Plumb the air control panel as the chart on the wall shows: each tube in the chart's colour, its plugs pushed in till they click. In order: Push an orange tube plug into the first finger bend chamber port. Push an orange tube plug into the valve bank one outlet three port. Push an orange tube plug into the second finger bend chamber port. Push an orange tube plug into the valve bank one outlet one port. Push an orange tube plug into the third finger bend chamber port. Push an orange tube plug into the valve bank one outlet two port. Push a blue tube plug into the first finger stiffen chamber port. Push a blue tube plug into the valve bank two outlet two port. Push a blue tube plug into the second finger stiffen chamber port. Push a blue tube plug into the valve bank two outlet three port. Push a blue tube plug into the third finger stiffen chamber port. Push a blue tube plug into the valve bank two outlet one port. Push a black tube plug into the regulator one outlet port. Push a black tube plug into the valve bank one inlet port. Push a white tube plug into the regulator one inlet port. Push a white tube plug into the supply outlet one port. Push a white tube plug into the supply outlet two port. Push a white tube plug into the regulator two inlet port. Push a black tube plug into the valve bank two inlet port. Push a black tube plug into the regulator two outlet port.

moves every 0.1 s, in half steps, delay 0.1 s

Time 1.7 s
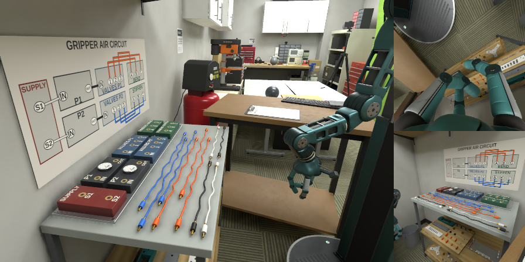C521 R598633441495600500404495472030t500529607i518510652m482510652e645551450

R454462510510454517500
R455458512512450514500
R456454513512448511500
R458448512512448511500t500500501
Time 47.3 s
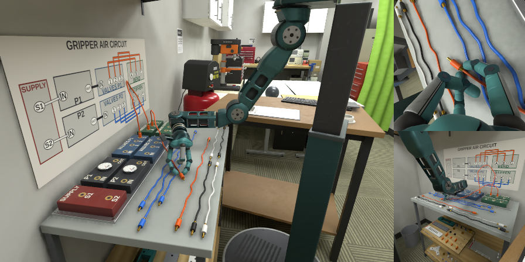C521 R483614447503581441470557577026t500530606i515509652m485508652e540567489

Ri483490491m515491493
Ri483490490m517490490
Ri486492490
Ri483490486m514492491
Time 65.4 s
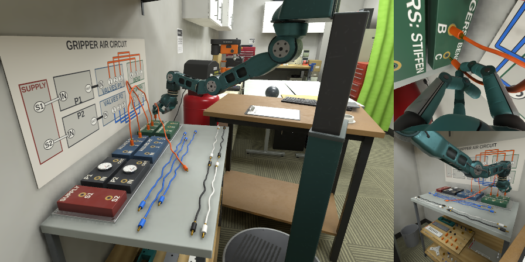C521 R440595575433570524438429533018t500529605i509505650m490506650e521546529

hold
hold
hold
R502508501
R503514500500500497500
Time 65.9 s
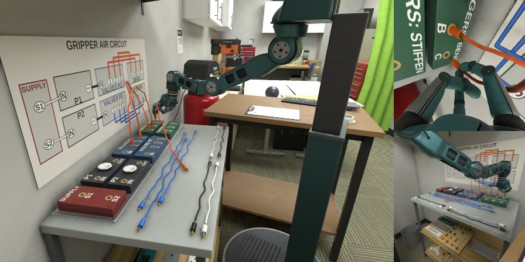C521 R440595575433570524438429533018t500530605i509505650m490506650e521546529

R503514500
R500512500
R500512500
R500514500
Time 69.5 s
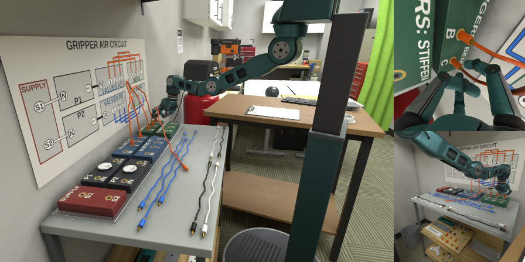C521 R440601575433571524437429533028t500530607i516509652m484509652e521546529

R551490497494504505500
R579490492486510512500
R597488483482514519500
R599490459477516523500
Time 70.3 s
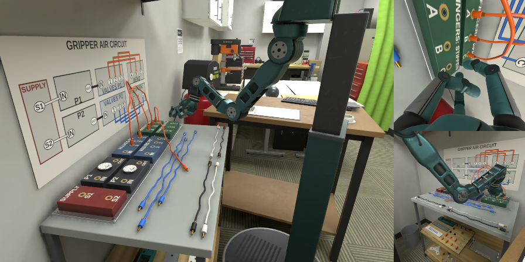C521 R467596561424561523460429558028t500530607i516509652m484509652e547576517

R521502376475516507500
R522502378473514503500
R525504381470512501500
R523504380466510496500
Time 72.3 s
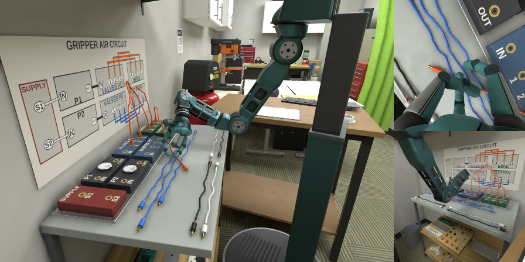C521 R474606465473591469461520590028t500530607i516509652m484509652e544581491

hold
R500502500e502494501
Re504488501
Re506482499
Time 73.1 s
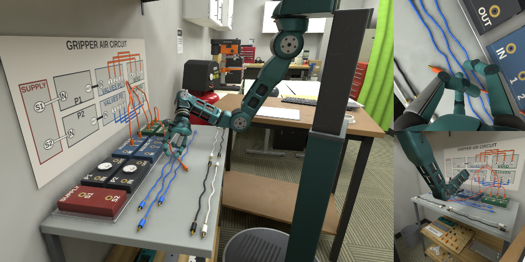C521 R474606465473591468461520590028t500530607i516509652m484509652e546574491

Re508462499
Re507460500
Re506460499
Re506460499
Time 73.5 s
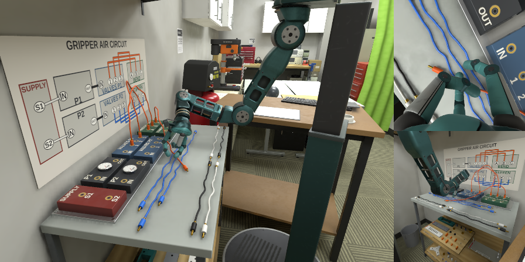C521 R474606465473591468461520590028t500530607i516509652m484509652e547566490

Re503458500
Re503458500
Re500460500
Re500464500
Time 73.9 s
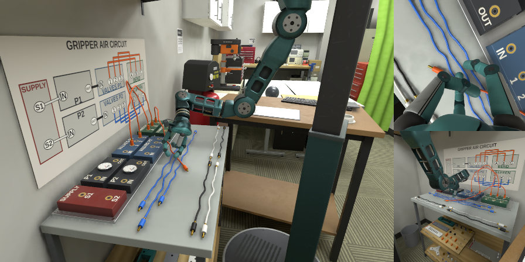C521 R474606465473591468461520590028t500530607i516509652m484509652e548558490

Re499468502
Re497474500
R499498502e497478500
Re497484500
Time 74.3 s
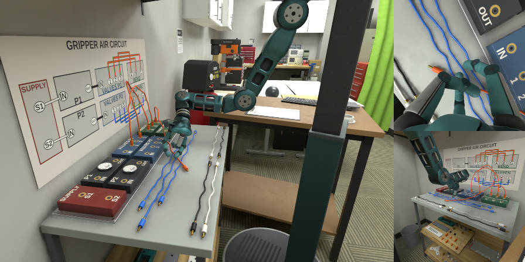C521 R474606465473591468461520590028t500530607i516509652m484509652e548553490

R500498500
hold
hold
hold
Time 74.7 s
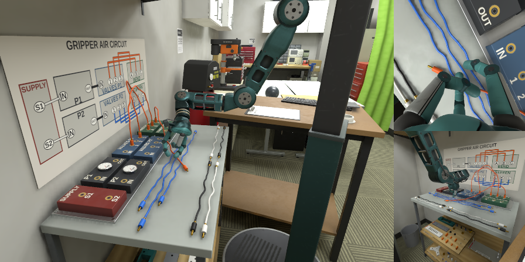C521 R474606465473591469461519590028t500530607i516509652m484509652e548551490

R516500499491500489500
R529500496480500476500
R534498497476502471500
R534498497476502471500
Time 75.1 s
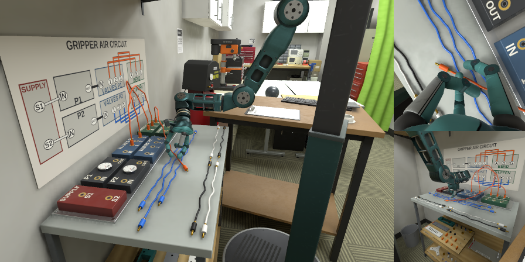C521 R479606465485590459465534587028t500530607i516509652m484509652e546550492

R537500496475502470500
R535500495476502471500
R519500497485502482500
R508500499
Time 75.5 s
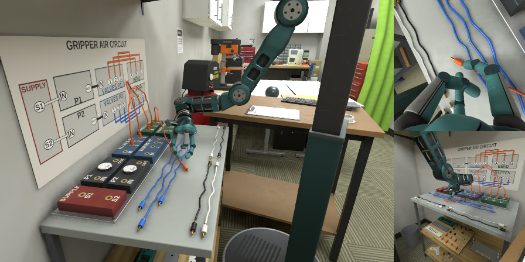C521 R486606463500584446475553581028t500530607i516509652m484509652e543548495

hold
R500500500
hold
R498502499
R498514496506498502500
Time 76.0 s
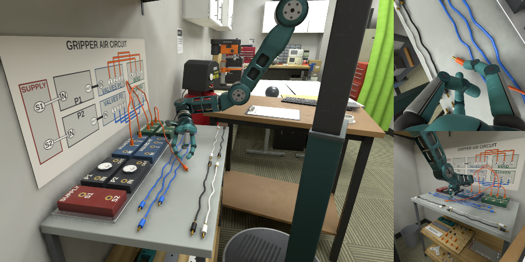C521 R486606463500584445475553581028t500530607i516509652m484509652e543548495

R495528494510498502500
R496534492
R497530493
R498524496
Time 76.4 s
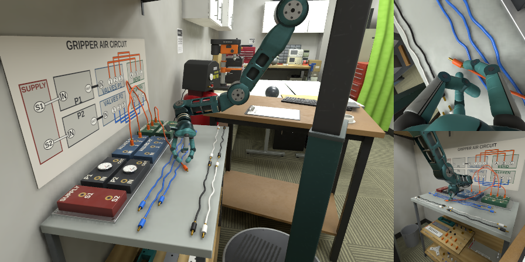C521 R485612462500586449474549583028t500530607i516509652m484509652e541547494

R498518499
R498510499
R500504500m500500501
Rm499500502
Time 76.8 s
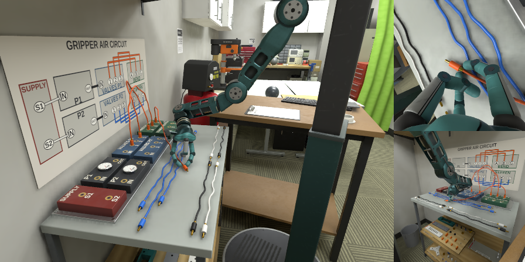C521 R485614462499586449474549583026t500530607i515509652m485509652e539546494

hold
Ri490494500
Ri483490491m507496501
R501504498500500500500i482490489m519489488
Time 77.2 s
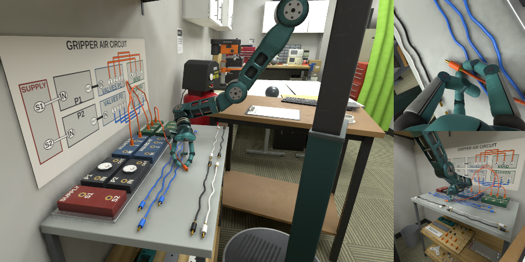C521 R485614462499586449473549583023t500530607i512507652m486508652e539546494

Ri486492490m517490488
Ri483490487
Ri482490486m513493490
R502500501m512493492
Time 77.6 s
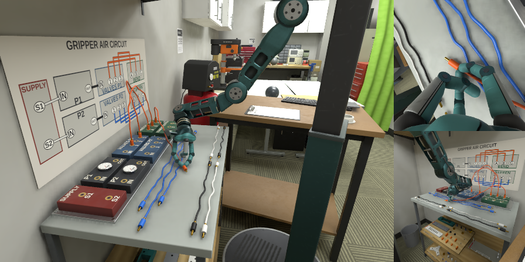C521 R485615462499586449473549583015t500530607i506504649m491505650e539546494

hold
Rt500500498
hold
hold
R492474501503500502500
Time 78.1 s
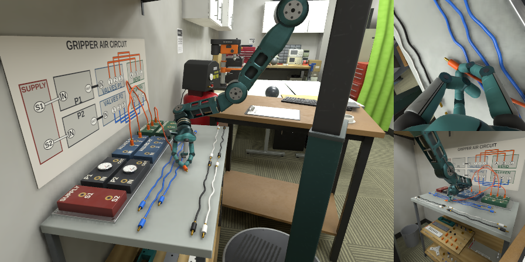C521 R485615462499586449473549583015t500530605i506504649m491505650e540546494

R483450507505498506500
R469436520516492519500
R457438531530486531500
R448446539535484537500
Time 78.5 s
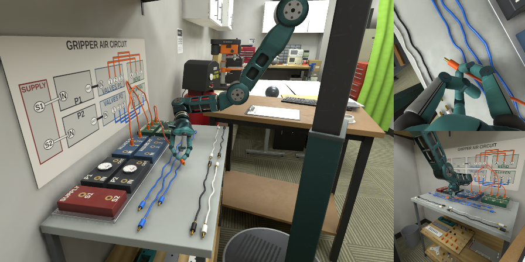C521 R480605465493590457466539586015t500530605i506504649m491505650e542548493

R447456541537482538500
R447462544538482536500
R449464545540482538500
R452468544540482538500
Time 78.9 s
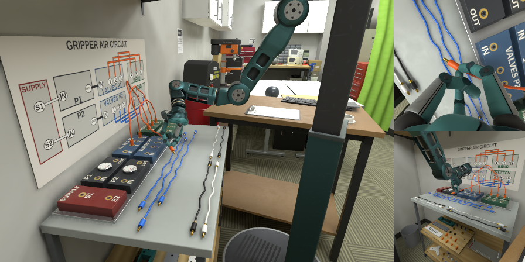C521 R470597473474594477451508587015t500530605i506504649m491505650e541547492

R453470543538480536500
R452472544538480536500
R449476545537482538500
R450482543540482538500
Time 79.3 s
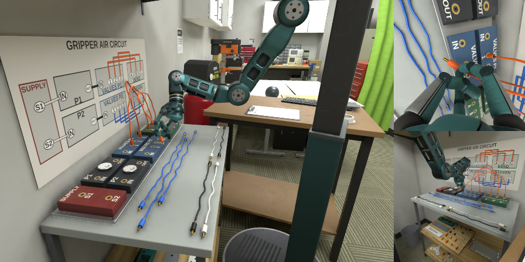C521 R457589484448585499442465574015t500530605i506504649m491505650e541548490

R450488543540482538500
R449496545540482538500
R448504547538482536500
R445510547538482536500
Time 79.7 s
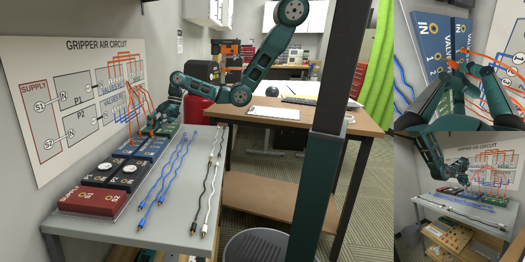C521 R446587494426566512448432551015t500530605i506504649m491505650e544549489

R445514547538482536500
R446522543535484534500
R450528536531488529500
R458532525521492519500
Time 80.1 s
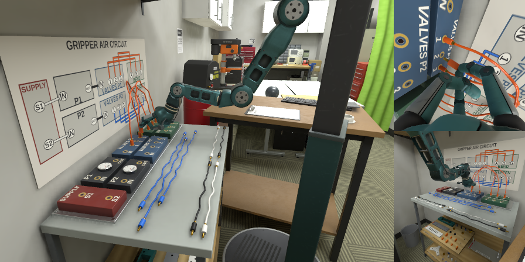C521 R433590503411542516462411525015t500530605i506504649m491505650e543549490

R470530515510496510500
R483520507
hold
hold
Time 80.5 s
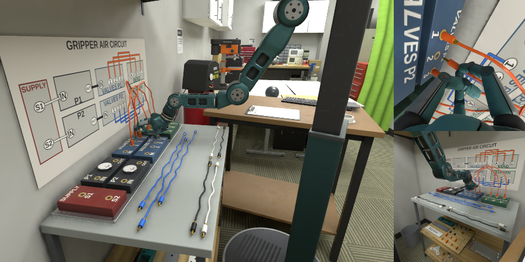C521 R428594506408535516468407516015t500530605i506504649m491505650e540547491

hold
hold
hold
hold
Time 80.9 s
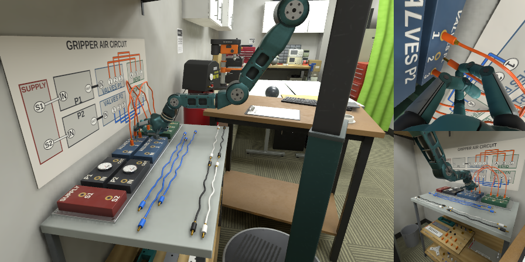C521 R428594506408535516468407517015t500530605i506504649m491505650e540547491

R500508503501498496500
R500514503503498492500
R500516503
R500514500
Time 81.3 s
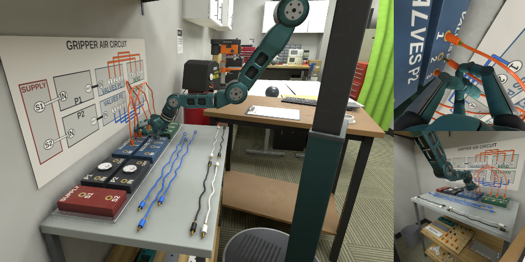C521 R428597506409538516465408516015t500530605i506504649m491505650e538546491

R502516501501500498500
R500518500
R500522500
R503528500
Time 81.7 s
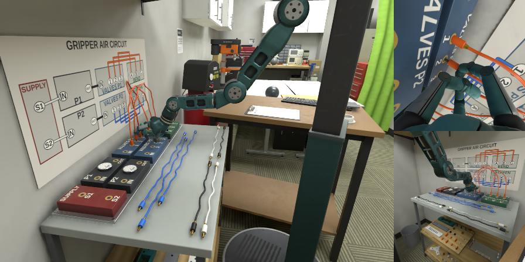C521 R428599507409538516465408515015t500530605i506504649m491505650e538545491

R503534500
R503536500
R506540499
R506544499
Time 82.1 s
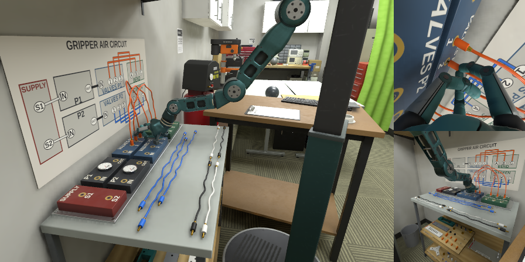C521 R427601507408535516467407515016t500530605i507504649m490506650e536544492

R506544499
R502530501t500500501
R502512501
R502494501t500500501
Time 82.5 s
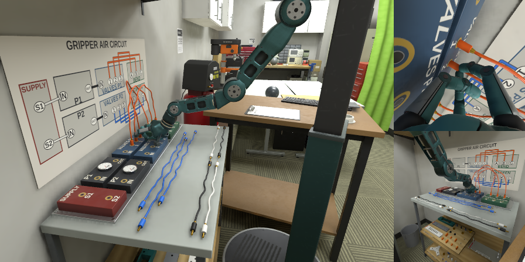C521 R428602506408536516466407515016t500530606i507504649m490506650e536544492

R502492501
hold
R502494501t500500499
hold
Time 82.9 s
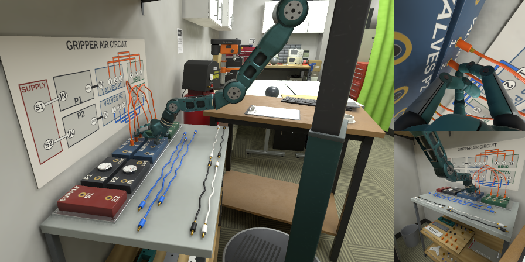C521 R428602506409539516464408515015t500530606i506504649m490506650e537545491

Ri487492491m509495495
Ri509505500m491505499
Ri509505499
Rt500500501i509505499m491505499
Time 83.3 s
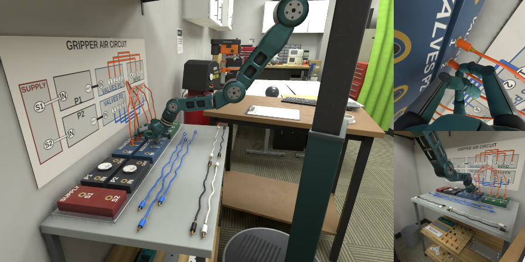C521 R428601507409538516464408515022t500530605i510506648m486508648e537545491

Ri510506502m494503501
Ri504502504m500500503
Ri501500504m502499503
Rm503498502
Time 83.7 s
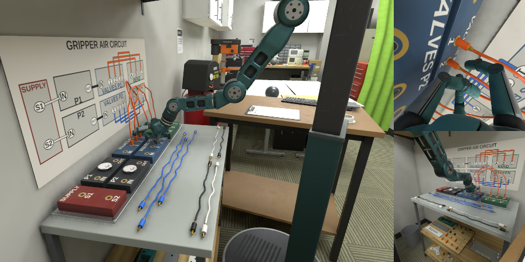C521 R428601507409538516464408515031t500530606i518510651m482510651e537545491

Ri498499501
Rm502499501
hold
hold
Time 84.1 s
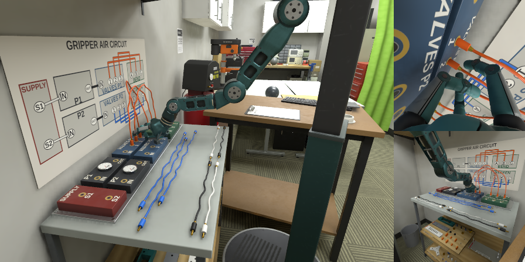C521 R428601507409538516464408515028t500530606i516509652m484509652e537545491

hold
R503500500i499500500
R522492500502496497500
R543486501509492491500
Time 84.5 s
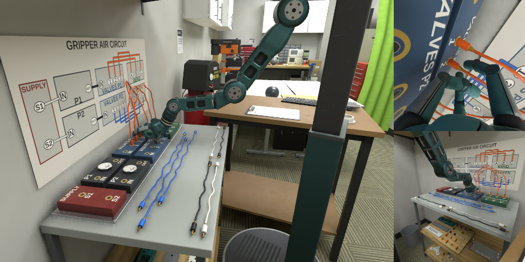C521 R429601506409539515463408514027t500530606i516509652m485509653e539546491

R555482512518484481500
R556482522527476472500
R548484529530472467500
R541488531531472466500
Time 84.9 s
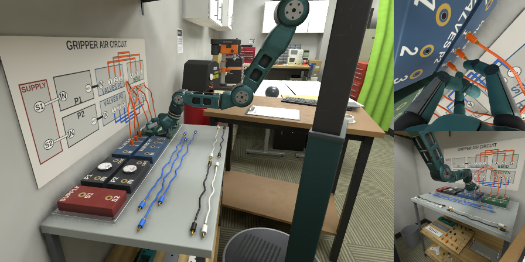C521 R441597510415553509447416492027t500530606i516509652m485509653e545549492

R536488532531472466500
R537488531531472466500
R538488529532472469500
R537490528532472469500
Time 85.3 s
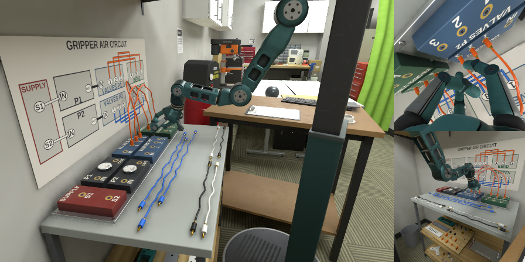C521 R450595516428569507434435463027t500530606i516509652m485509653e544549493

R535490530533474467500
R534492528533474467500
R534494528533472467500
R535496527531472466500
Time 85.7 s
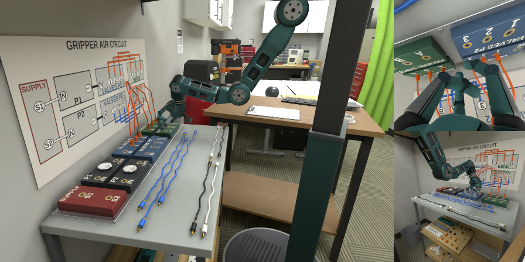C521 R458594523445582512432463437027t500530606i516509652m485509653e542548493

R535496527531474466500
R534498528533474467500
R534502528532474469500
R534506528530472467500
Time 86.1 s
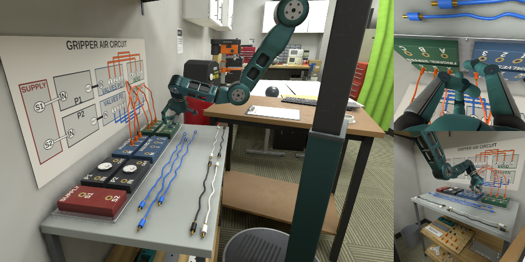C521 R465594529462590523441496419027t500530606i516509652m485509653e542548492

R535508527531472466500
R534510528533474467500
R534512528533474467500
R532514527532474469500
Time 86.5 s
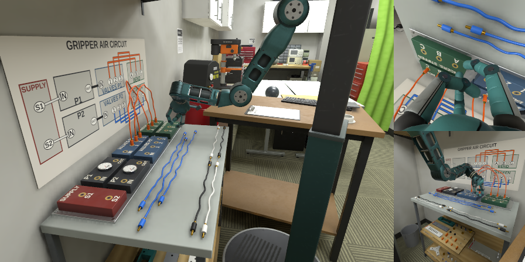C521 R473596536479590538461528412027t500530606i516509652m485509653e544549490

R529516528532474469500
R527520528532474469500
R523526526529476469500
R519532525524480476500
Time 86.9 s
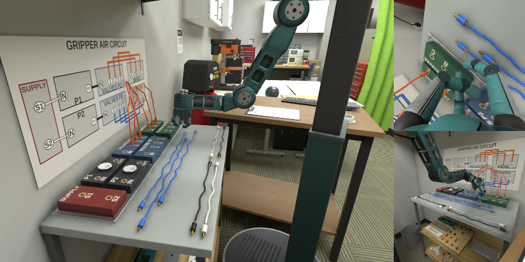C521 R479600542490583554487553416027t500530606i516509652m485509653e547550489

R512536521516486484500
R509536516510492490500
R504522508
hold
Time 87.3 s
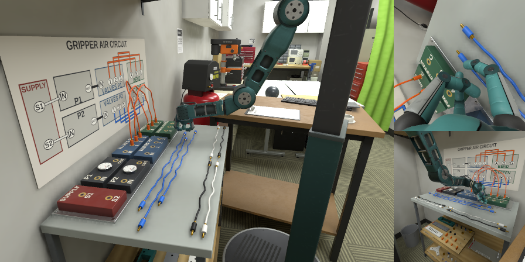C521 R481606545494579560498561420027t500530606i516509652m485509653e547550489

hold
hold
R500506503497508505500
R503512507496518509500
R501514508495524511500
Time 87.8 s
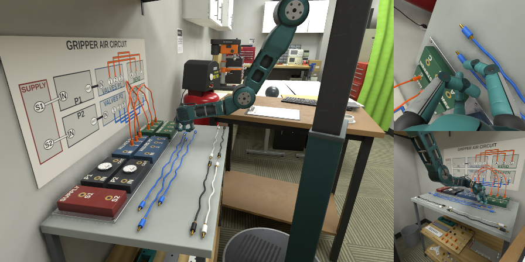C521 R481607546494580560494559420027t500530606i516509652m485509653e545549490

R501516508493524510500
R500520507
R498524506499506502500
R499524504
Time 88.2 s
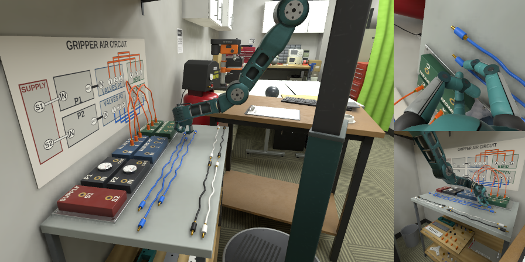C521 R482611547497582558480556420027t500530606i516509652m485509653e540547491

R499520502
hold
R498504499
Ri503501502
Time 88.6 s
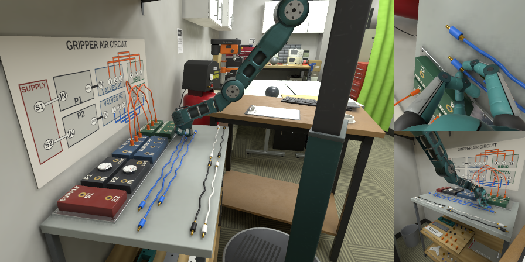C521 R482614548498581558479556420026t500530606i514508651m485509653e535544492

Ri504502503
Ri502501503m510494499
Ri492496500m518489489
Ri481489488m518489488
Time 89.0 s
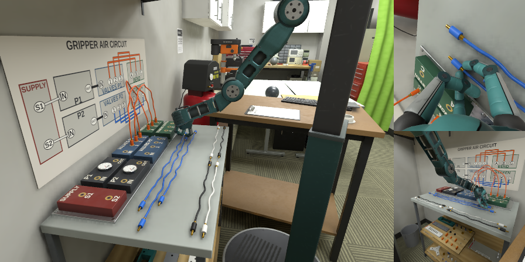C521 R481614548498582558479556420022t500530606i513508652m489506652e535544492

Rm514492489
Rm517490486
Ri487492491
hold
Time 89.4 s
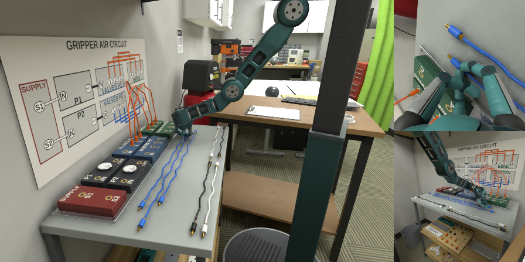C521 R481615548498582558479556420016t500530606i509505650m493504649e535544492

Rt500500499
Rt500499498m518489486
Ri487493492
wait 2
R496476502498500503500
